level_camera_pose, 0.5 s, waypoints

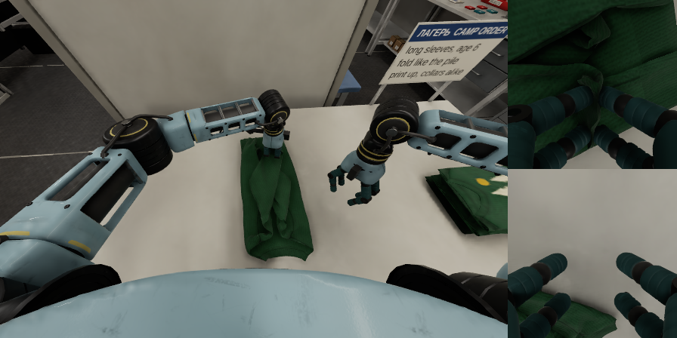R 256 428 200, 2 98 -17, 59 -15 -79, 37, tips 19 -27 131, 19 26 132, -19 26 131, -19 -26 131. L 75 492 398, 12 98 18, 24 -21 95, 0, tips 18 10 129, 19 -6 127, -19 -8 128, -19 7 129. Base. Head 0 57. Camera 528, 0 84 54, 100 0 0
R564607300502598483559485421037t500500500i500500500m500500500r500500500 L519623350512598518524479595000t500500500i500500500m500500500r500500500 B500500500 E500500

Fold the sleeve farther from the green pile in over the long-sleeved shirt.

L518626350505598518521481596000t501482490i500525484m500528482r500472482
